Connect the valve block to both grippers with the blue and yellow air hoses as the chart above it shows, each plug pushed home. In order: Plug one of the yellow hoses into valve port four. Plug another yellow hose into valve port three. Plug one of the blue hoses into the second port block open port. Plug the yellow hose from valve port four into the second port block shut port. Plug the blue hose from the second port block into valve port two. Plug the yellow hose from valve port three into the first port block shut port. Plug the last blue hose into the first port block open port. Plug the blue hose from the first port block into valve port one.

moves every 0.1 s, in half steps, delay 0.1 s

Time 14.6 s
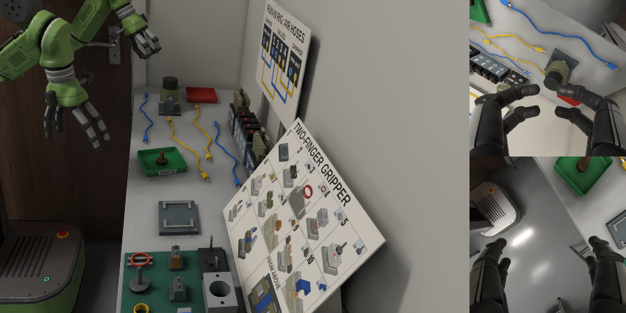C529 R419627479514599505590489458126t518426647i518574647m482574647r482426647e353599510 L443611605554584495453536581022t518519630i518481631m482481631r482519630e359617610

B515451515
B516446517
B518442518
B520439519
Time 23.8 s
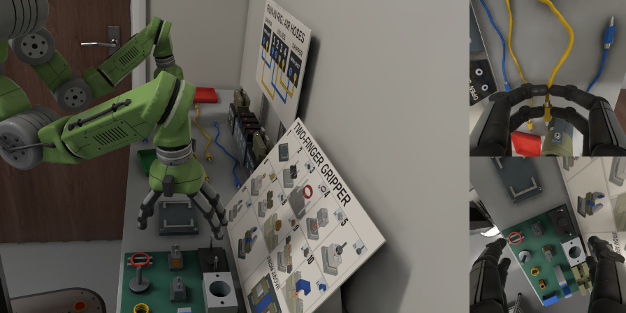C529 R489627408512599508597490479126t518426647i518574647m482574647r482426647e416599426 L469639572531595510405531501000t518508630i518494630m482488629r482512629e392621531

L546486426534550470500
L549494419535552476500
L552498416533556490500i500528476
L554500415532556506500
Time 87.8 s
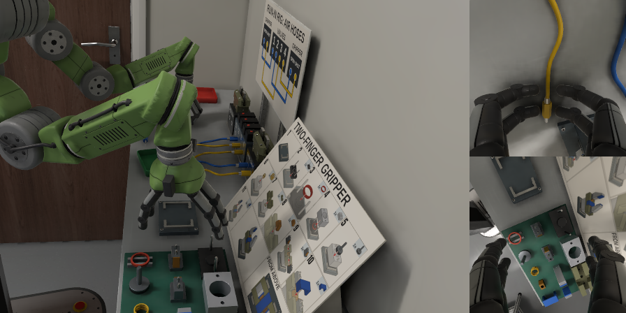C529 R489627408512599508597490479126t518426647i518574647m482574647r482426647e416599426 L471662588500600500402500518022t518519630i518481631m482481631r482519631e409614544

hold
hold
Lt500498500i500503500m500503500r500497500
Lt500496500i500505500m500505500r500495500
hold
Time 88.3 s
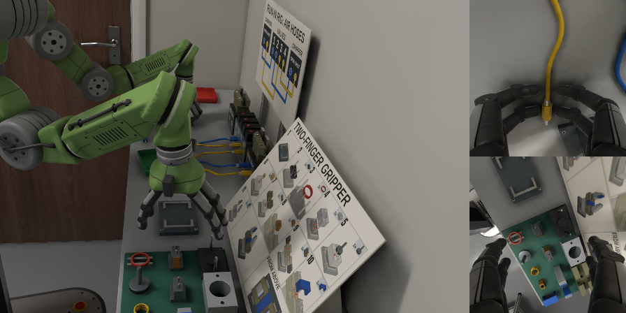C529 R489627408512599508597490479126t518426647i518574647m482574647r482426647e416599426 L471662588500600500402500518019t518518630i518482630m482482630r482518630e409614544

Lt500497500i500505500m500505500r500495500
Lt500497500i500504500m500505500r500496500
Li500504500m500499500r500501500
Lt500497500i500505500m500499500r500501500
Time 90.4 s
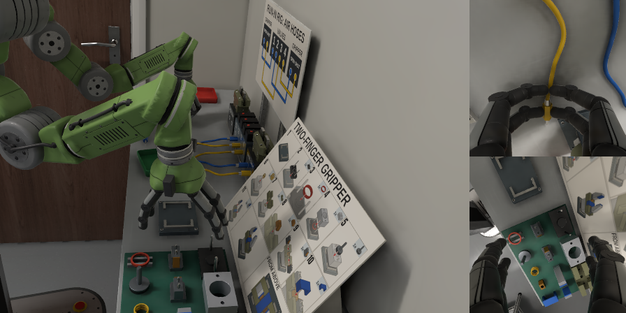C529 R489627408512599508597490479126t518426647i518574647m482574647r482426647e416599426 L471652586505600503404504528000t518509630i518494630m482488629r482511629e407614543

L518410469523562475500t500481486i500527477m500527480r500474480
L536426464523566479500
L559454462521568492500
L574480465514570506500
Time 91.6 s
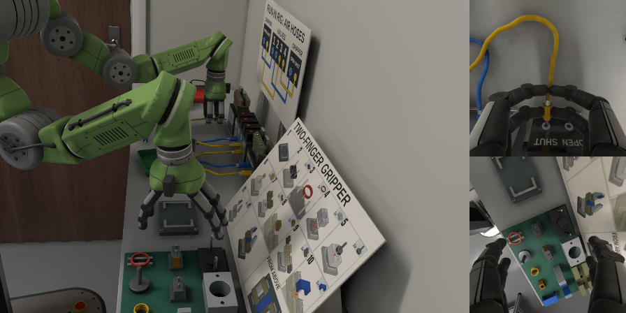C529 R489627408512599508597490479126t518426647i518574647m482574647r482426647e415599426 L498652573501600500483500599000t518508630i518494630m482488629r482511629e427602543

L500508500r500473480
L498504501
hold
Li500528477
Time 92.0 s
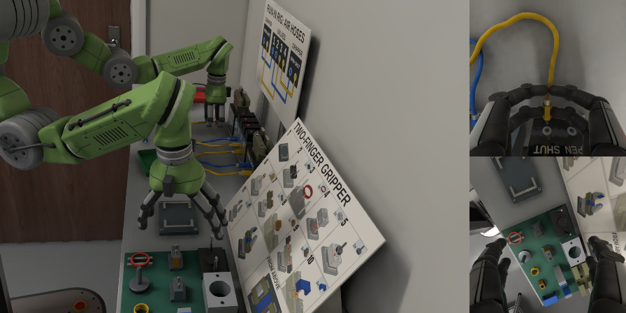C529 R489627408512599508597490479126t518426647i518574647m482574647r482426647e415599426 L499654573501600501483500599000t518508630i518494630m482488629r482511629e427602543

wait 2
L507498501
L514498502
L517498503
L518498504
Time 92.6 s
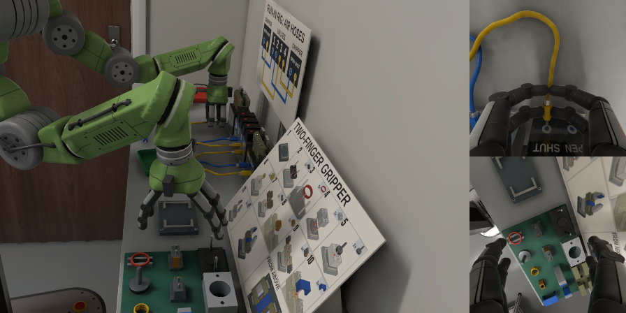C529 R489627408512599508597490479126t518426647i518574647m482574647r482426647e416599426 L501654574501600501483500599000t518508630i518494630m482488629r482511629e430600544

L517498503
L517496503
L510496502
hold
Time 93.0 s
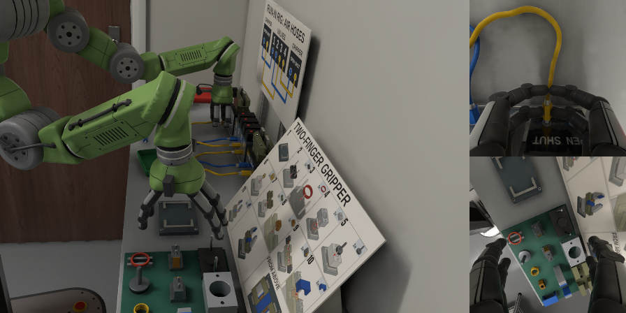C529 R489627408512599508597489479126t518426647i518574647m482574647r482426647e415599426 L504654574501600501483500599000t518508630i518494630m482488629r482511629e432598545

L503498501
hold
hold
L505498502
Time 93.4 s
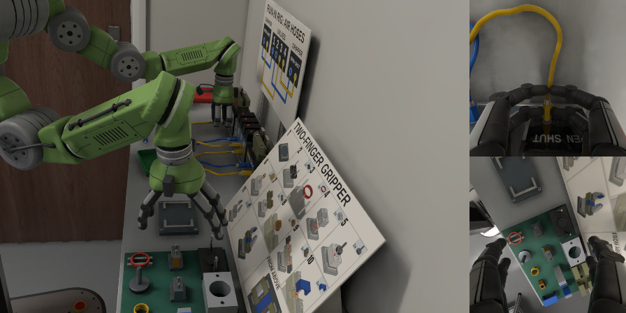C529 R489627408512599508597490479126t518426647i518574647m482574647r482426647e416599426 L505654574501600501483500599000t518508630i518494630m482488629r482511629e433597545

L513498503
L517496503
L520496504
L522496504
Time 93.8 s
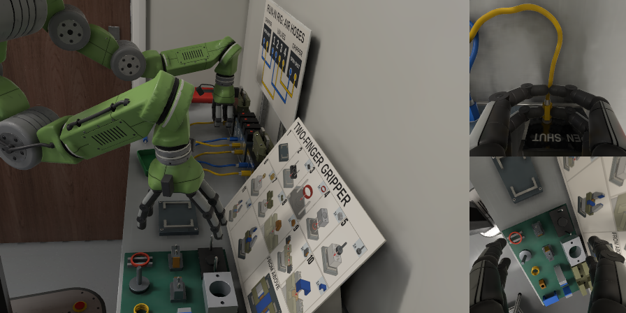C529 R488627408513599508597489479126t518426647i518574647m482574647r482426647e416599426 L505654575501600500483500599000t518508630i518494630m482488629r482511629e434596545

L521498505m500528479
L518496504
hold
L518498504
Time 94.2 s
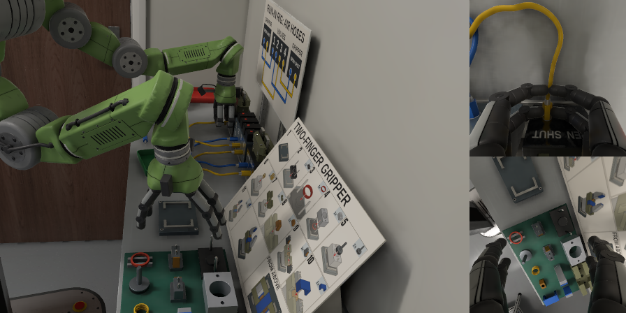C529 R488627408513599508597489479126t518426647i518574647m482574647r482426647e416599426 L506654575501600500483500599000t518508630i518494630m482488629r482511629e435595546

hold
hold
L513498503
L503496501
L498496501
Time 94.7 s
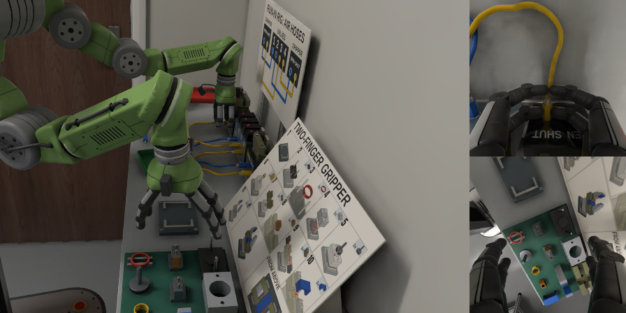C529 R488627408513599508597489479126t518426647i518574647m482574647r482426647e416599426 L506654575502600501483500599000t518508630i518494630m482488629r482511629e434596545

L495498498
L495498498
L495498498
hold
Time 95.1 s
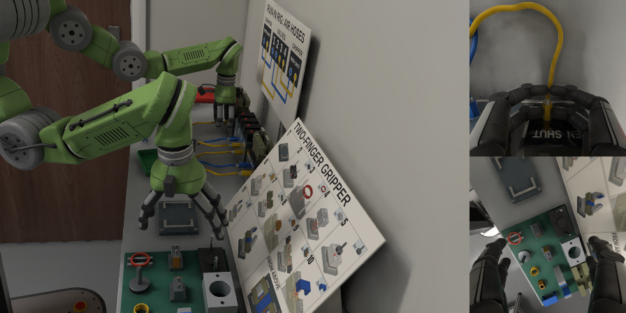C529 R489627408512599508597490479126t518426647i518574647m482574647r482426647e416599426 L506653575502600501483500599000t518508630i518494630m482488629r482511629e434597545

hold
Lt500482486i500527478m500527480r500474480
L497498499t500490491i500517487m500518488r500483488
Lt500503498i500499497m500503497r500498497
L498498501t500510501i500488501m500493501r500507501
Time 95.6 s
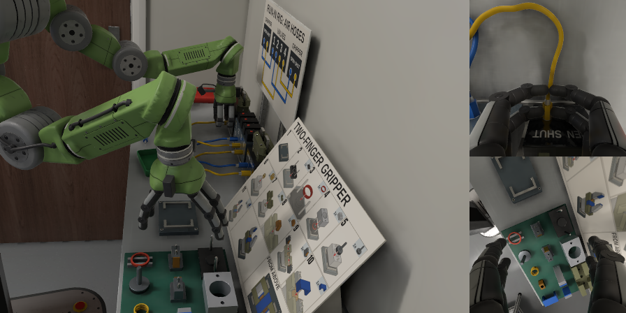C529 R489627408512599508597490479126t518426647i518574647m482574647r482426647e415599426 L506653575501600501483500599000t518510630i518494630m482488629r482512629e434596545

Lt500510501i500485501m500492501r500508501
Lt500508501i500488501m500491502r500509502
Lt500503500i500495500m500496501r500504501
Lm500499500r500501500
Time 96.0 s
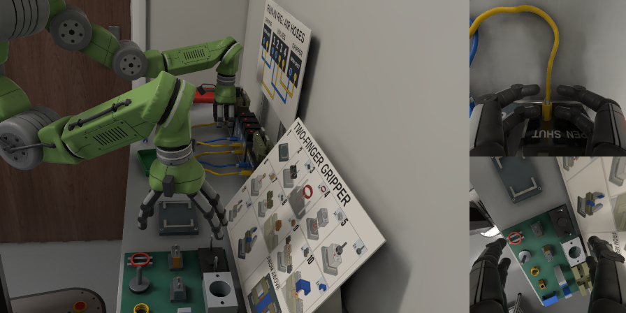C529 R489627408512599508597490479126t518426647i518574647m482574647r482426647e415599426 L506653575501600501483500599024t518520630i518480630m482480631r482520630e434596545

L497494499t500499500i500501500m500501500r500499500
L494468496500498500500
L489438496501496497500
L483402497506486490500
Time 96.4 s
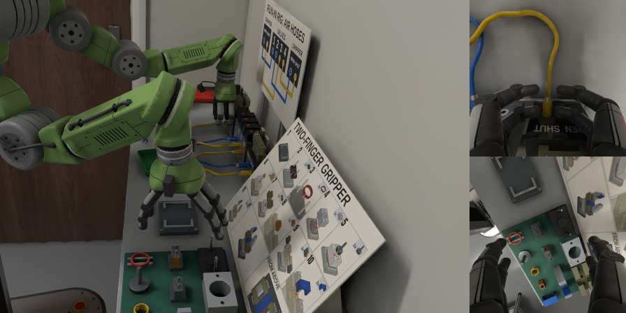C529 R489627408512599508597490479126t518426647i518574647m482574647r482426647e415599426 L506647575502600501482499598022t518519630i518481630m482481630r482519630e433596545

L473380500513472482500
L458374510521464474500
L439386526521462467500
L419418552520460463500
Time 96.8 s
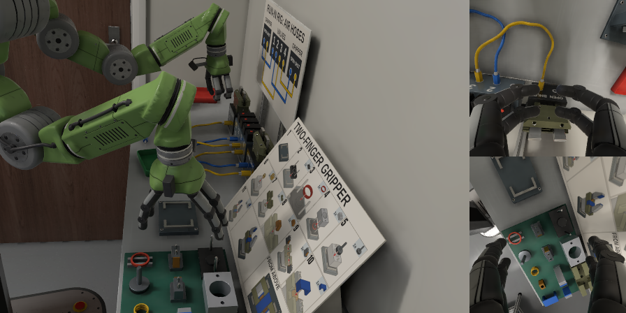C529 R489627408512599508597490479126t518426647i518574647m482574647r482426647e415599426 L498623577519597516459493591022t518519630i518481630m482481631r482519630e424601542

L404450573518458460500
L395480586513456460500
L393496590507456461500
L394502591498456465500
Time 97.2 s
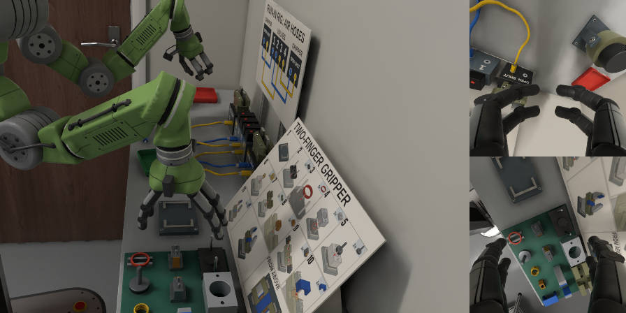C529 R489627408512599508597490479126t518426647i518574647m482574647r482426647e416599426 L478617594538586533433501574022t518519630i518481630m482481630r482519630e405613541

L395502590491456473500
L398502591482456482500
L398502591474456493500
L399502593466456504500
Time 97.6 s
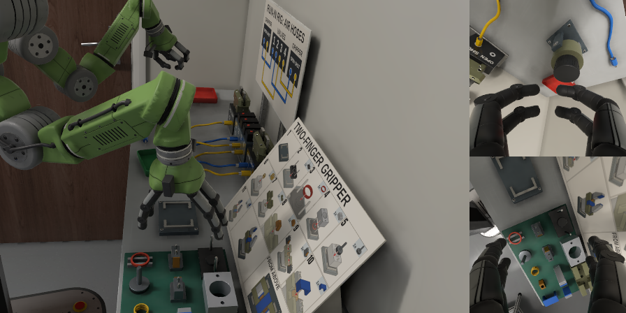C529 R489627408512599508597490479126t518426647i518574647m482574647r482426647e416599426 L457617613540585535415520549022t518519630i518481630m482481630r482519630e396615546

L401506592462458513500
L408528589458458519500
L417554580459456525500
L439586557462458528500e506466553
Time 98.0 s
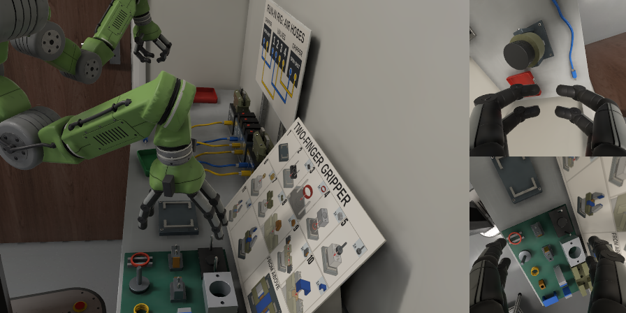C529 R489627408512599508597490479126t518426647i518574647m482574647r482426647e416599426 L438624631521596518403518514022t518519630i518481630m482481630r482519630e396606562

L462608535469462527500e511484535
L479610517478468522500
L492594506486476516500
L498570501492484511500
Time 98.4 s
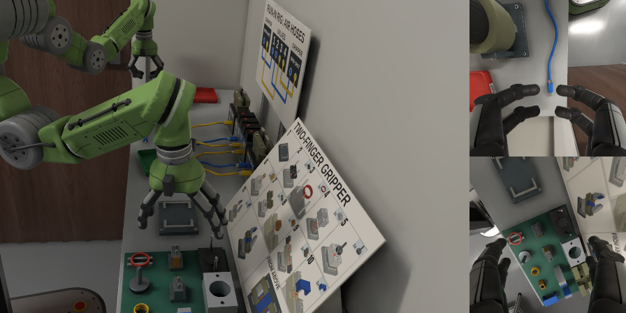C529 R489627409512599508597490479126t518426647i518574647m482574647r482426647e416599426 L431645636503600501401503489022t518519630i518481630m482481630r482519630e398604568

L499552498496490506500
L499534498501494502500
L499520498
L499510498
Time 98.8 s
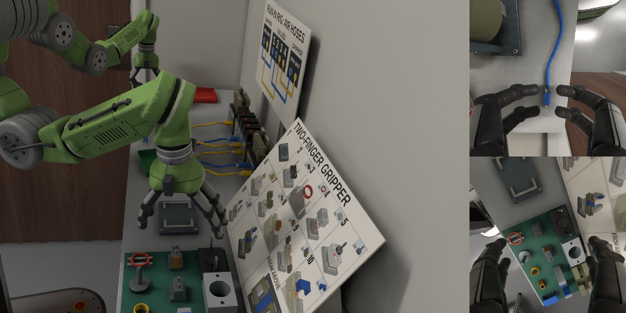C529 R489627408512599508597490479126t518426647i518574647m482574647r482426647e416599426 L431653637500600500401500483022t518519630i518481630m482481630r482519630e398605568

L499504498
hold
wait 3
L498498496
hold
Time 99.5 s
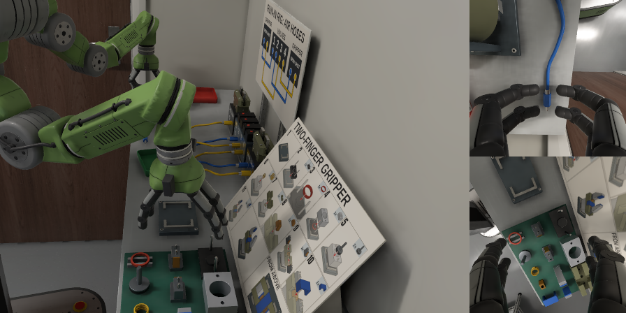C529 R489627408512599508597490479126t518426647i518574647m482574647r482426647e416599426 L431654636500600500401500484022t518519630i518481630m482481630r482519630e398606568

hold
hold
L501512497
L500526496500498500500
L500532496
